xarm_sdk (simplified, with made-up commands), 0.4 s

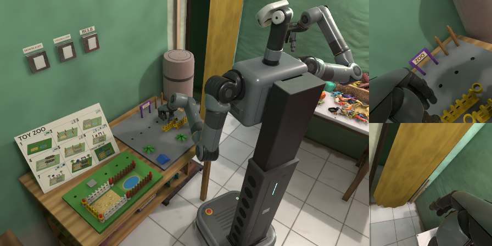R 360 -451 485, 0 -1 -100, 92 -39 0, 96, tips 17 -13 122, 29 106 123, 6 107 125, -18 107 121. L 473 270 110, -1 1 -100, -94 -34 0, 19, tips 16 -29 123, 25 -65 125, 6 -65 124, -13 -40 66. Base. Camera -659 782 1107, 67 -38 -64, -47 -88 3
right.set_servo_cartesian([359.6, -451.1, 485.1, 179.9, 0.4, 67.2])
right.set_gripper_position(850)
right.move_thumb(16.9, -12.7, 121.9)
right.move_index(29.1, 106.0, 123.5)
right.move_middle(5.6, 107.0, 124.6)
right.move_ring(-18.0, 106.8, 121.1)
left.set_servo_cartesian([472.9, 270.3, 109.6, 179.8, 0.5, -70.3])
left.set_gripper_position(167)
left.move_thumb(16.4, -29.3, 123.2)
left.move_index(25.1, -64.7, 124.8)
left.move_middle(5.6, -64.7, 124.2)
left.move_ring(-13.1, -40.2, 66.5)
base.move(0.0, 0.0, 0.0)

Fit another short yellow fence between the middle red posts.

right.set_servo_cartesian([359.5, -451.3, 485.0, 179.9, 0.4, 67.2])
right.move_thumb(16.8, -12.7, 121.9)
left.set_servo_cartesian([482.2, 255.5, 93.7, 180.2, 0.1, -72.7])
left.set_gripper_position(168)
left.move_thumb(16.4, -29.4, 123.2)
left.move_index(25.0, -64.2, 124.8)
left.move_ring(-13.2, -40.2, 66.6)
base.move(0.0, 0.1, 0.0)
